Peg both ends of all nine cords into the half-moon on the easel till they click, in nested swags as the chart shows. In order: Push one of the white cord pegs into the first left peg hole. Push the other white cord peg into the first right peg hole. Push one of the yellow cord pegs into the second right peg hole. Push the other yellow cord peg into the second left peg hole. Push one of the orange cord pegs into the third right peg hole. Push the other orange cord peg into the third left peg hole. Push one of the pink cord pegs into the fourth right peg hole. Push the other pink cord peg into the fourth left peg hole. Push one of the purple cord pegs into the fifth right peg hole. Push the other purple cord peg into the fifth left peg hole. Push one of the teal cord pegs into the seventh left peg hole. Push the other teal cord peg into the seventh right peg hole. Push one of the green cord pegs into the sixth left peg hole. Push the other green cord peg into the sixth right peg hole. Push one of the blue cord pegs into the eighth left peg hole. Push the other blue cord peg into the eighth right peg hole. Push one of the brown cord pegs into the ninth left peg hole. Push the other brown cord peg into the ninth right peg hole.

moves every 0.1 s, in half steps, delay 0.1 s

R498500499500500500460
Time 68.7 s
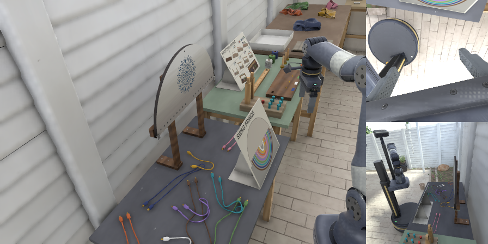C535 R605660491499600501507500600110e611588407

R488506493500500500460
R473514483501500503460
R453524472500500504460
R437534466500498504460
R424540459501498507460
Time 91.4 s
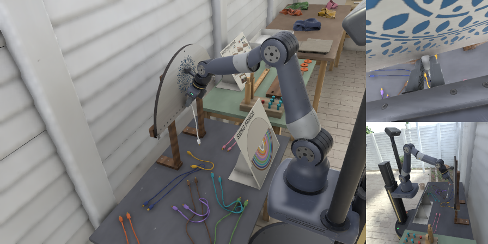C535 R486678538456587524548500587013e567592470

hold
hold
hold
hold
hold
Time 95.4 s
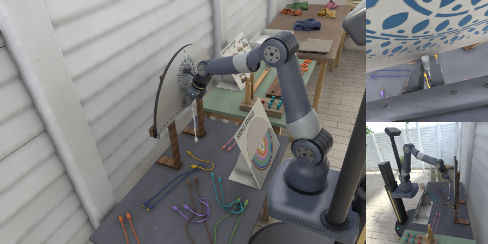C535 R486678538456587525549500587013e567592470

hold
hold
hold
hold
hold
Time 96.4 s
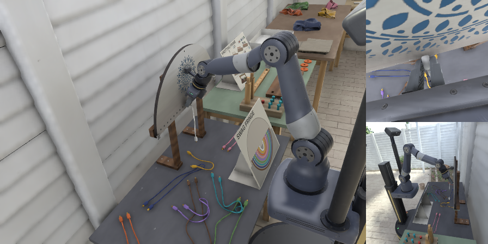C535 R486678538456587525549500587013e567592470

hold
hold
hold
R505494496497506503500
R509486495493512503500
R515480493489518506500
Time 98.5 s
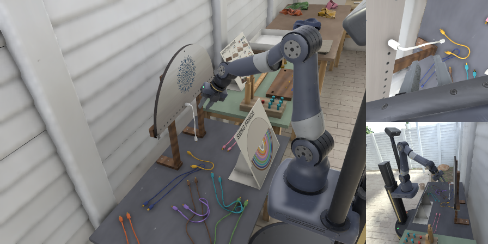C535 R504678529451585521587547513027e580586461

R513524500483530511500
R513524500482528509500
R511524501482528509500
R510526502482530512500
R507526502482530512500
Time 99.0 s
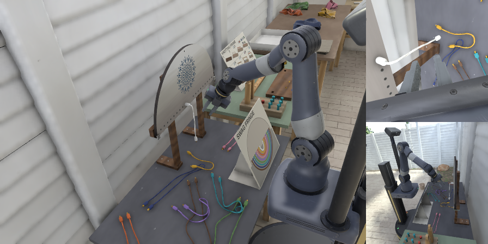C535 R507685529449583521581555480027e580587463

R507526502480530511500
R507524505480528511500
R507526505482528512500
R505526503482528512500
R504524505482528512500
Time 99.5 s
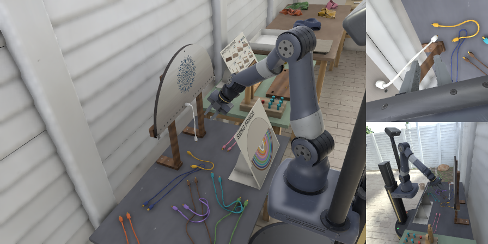C535 R509693530445581521565557449027e578588467

R503526507482528512500
R502528506480528511500
R501528507479526512500
R498526507480526513500
R498526507480526513500
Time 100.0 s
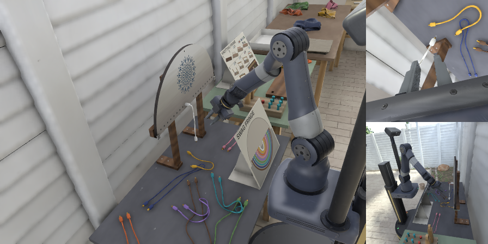C535 R509700532441578521541551425027e575591473

R498526507480526513500
R496528508480526513500
R493530508478526515500
R488528507478526515500
R485528507477526513500
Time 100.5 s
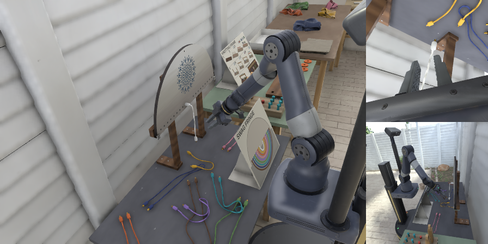C535 R508708534436574521514538409027e571595481

R485524507480522511500
R485518507485518510500
R485512504489514509500
R491508502492508506500
R496504501497504503500
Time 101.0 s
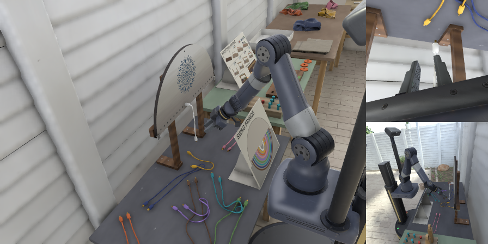C535 R504714536433571522492523403027e567600487

hold
hold
R502498499
hold
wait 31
R496504498495496504500
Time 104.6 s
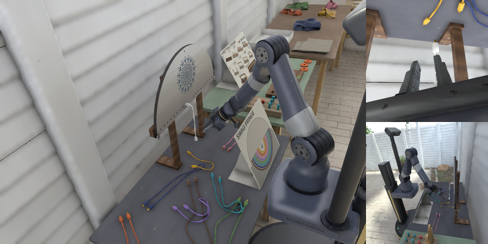C535 R503715536433570522490521403027e566600488

R489512499491490505500
R483518498488486507500
R481520495483484511500
R478520495479482512500
R478522495480480511500
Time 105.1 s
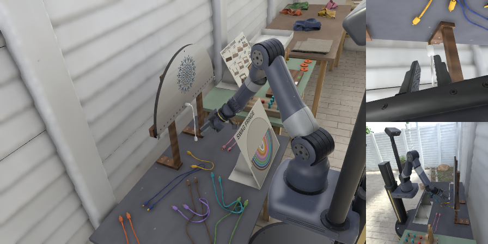C535 R498720535425566503502507400027e563608497

R475526494485484510500
R472528497489490506500
R475522497495494504500
R483514498
R490508498
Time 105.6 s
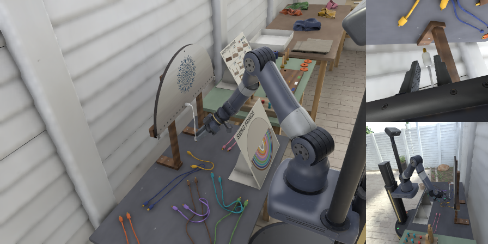C535 R492726535422562491511499401027e559616503

R496504498
R499500498
hold
R500498500500500500473
hold
hold
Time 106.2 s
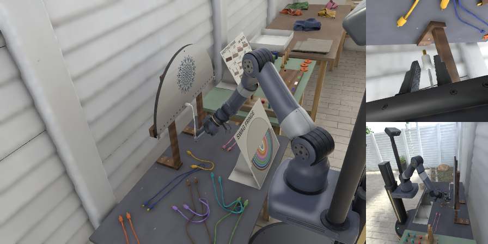C535 R491727535422562491511500401024e558617504

hold
hold
hold
R503496497
R512478493
R520460489
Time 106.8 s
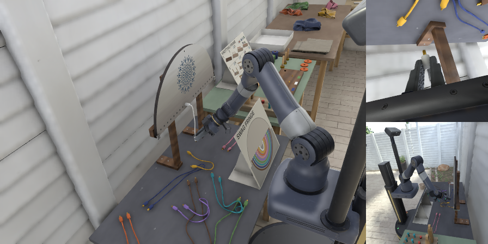C535 R491726534422562491511499401013e558617503

R515470490
hold
R502498499500500500500
hold
hold
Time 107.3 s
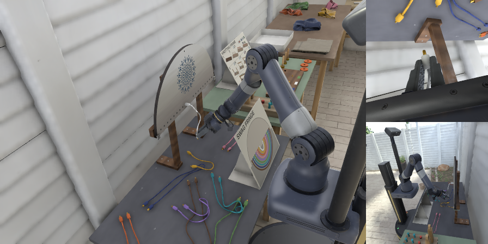C535 R493721533422562491511500401013e561612500

R500500500
R501500502503500500500
R506498508507496499500
R511496514513492497500
R515496522519488495500
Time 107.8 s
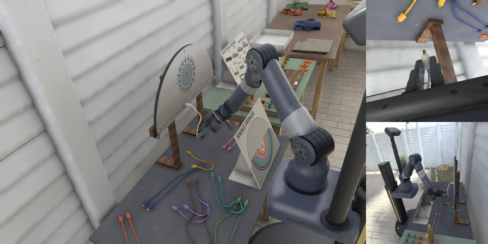C535 R494721534423563492513503401013e561612501

R517496525525484493500
R518494526529482492500
R520492525529480492500
R522490524529480492500
R522486521529480492500
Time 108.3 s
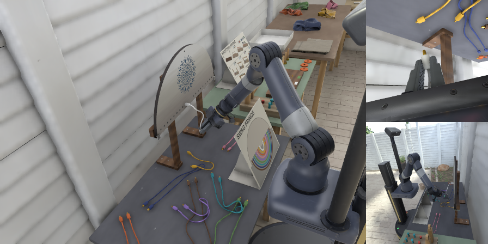C535 R499720541429570496530526408013e564610500

R522484518528478493500
R521484517527478492500
R520480512527478492500
R518478506527476492500
R518476503527474492500
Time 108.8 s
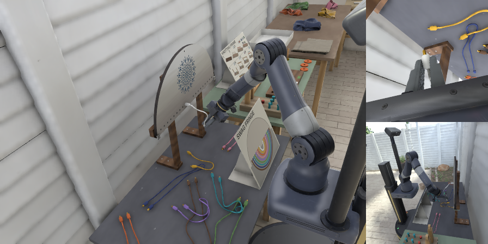C535 R505716546435576501551544426013e567606497

R517476499527476492500
R516476497525476493500
R515476496525474493500
R513476497525474493500
R512474496525474493500
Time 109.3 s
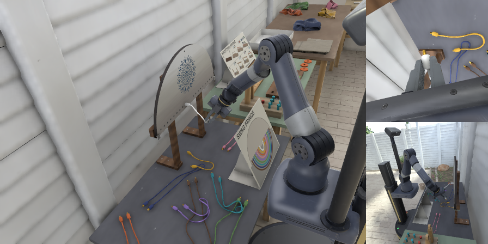C535 R509708545441580506571555456013e571600490

R512474496522474492500
R510474497523474494500
R509474495523472494500
R509472495523472494500
R507472497523474494500
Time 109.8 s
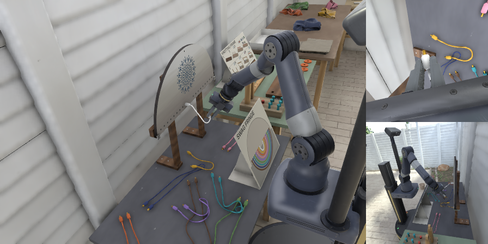C535 R511702544444582509581557486013e573596485

R507472497523474494500
R506472495523472494500
R505472496523472494500
R503472497525474496500
R502472496525474496500
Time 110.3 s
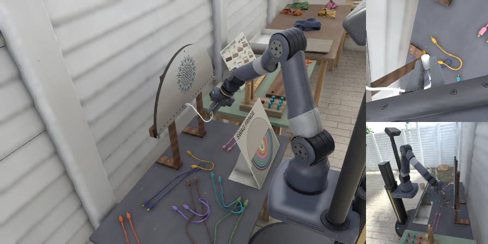C535 R513694544446583514584551520013e576593479

R502470496523472494500
R502470499523472494500
R498470501523474494500
R497470503523474494500
R497468505525474496500
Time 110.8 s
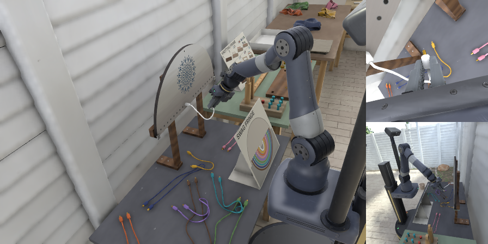C535 R513687543447582519577538551013e578590473

R493470508525474496500
R492470509525474493500
R489472512525474493500
R484474515525474493500
R479480519525476493500
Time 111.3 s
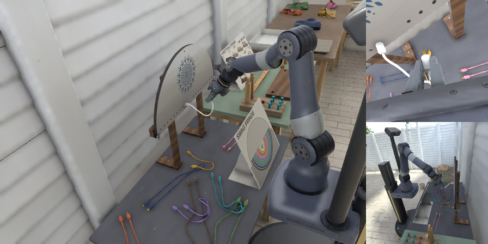C535 R510679546446580525563518576013e580588469

R473486521525476493500
R471494521523480494500
R473502517513490497500
R476506512
R485504510
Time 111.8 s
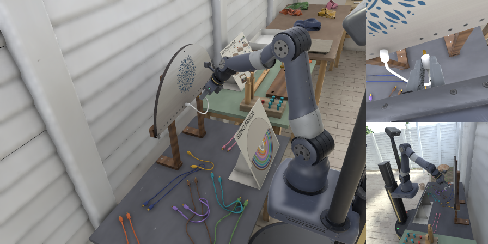C535 R503677551446579531550500587013e576590471

R492502506500500500500
R497500503
hold
hold
R502500499
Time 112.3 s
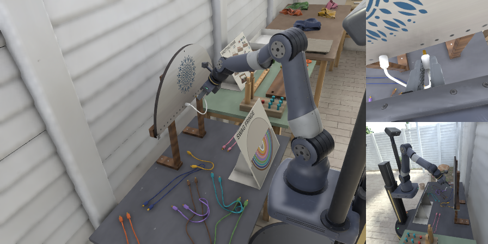C535 R501677553446579531550500587013e575591473

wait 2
R500498500
R496500501
R494500502
R494500502
R494500502
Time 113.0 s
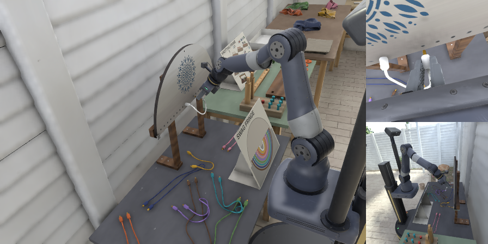C535 R500678553446579531550500587013e574591474

R495500504
R495498504
R495498504
R494500502
R497500503
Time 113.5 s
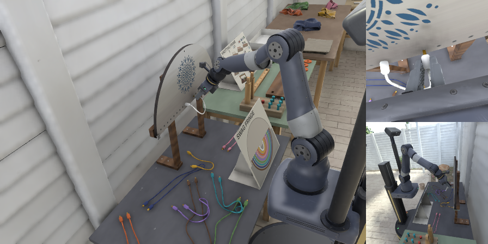C535 R498678554446579531550500587013e573592475

R496500501
R493500503
R491500505
R491500505
R489500506
